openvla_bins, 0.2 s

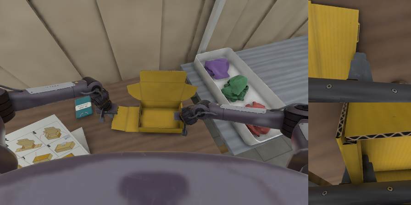R 165 88 799, 1 12 99, -100 -2 1, 9. L -259 82 784, -1 50 87, -100 -3 0, 0. Base. Head 0 60. Camera 1538, 0 -50 -87

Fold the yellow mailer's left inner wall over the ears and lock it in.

128 128 128 128 128 128 15 138 122 117 128 128 128 0 128 128 128 128 128
